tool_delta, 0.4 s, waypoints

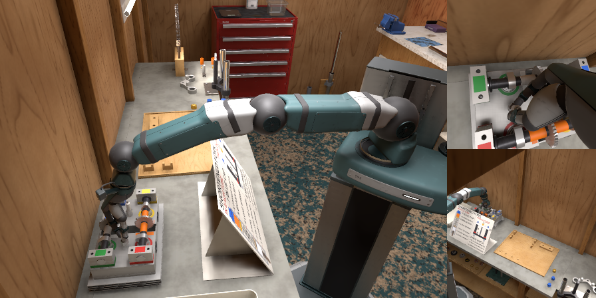R -262 716 603, 28 86 -42, -72 48 51, 3, tips 16 34 124, 17 58 125, 7 45 63. Base. Camera 846, 1 58 81, 100 -2 0

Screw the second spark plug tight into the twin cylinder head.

R496499500504549594497t502516495i502486494m500500500 B500500500
